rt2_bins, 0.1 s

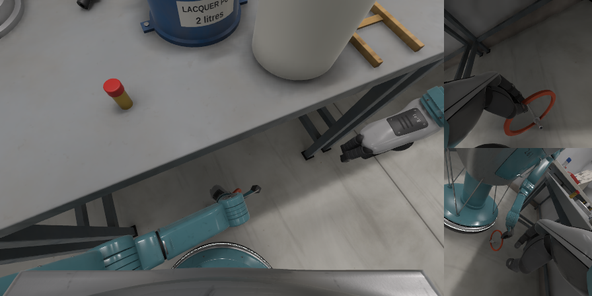R 422 -279 634, -2 -3 -100, -17 98 -3, 17, tips 15 24 124, 16 69 125, 6 44 74. L 380 -19 278, -13 -29 -95, -61 -73 30, 1, tips 17 -38 125, 21 -54 124, 5 -53 124. Base. Head 0 68. Camera 281 0 1029, 38 0 -93, 0 -100 0

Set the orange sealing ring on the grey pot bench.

0 129 126 120 126 129 116 210 128 128 128 128 128 128 128 128 128 129 126 130 128 129 128 255 128 128 128 128 128 128 128 128 128 128 128 128 128 128
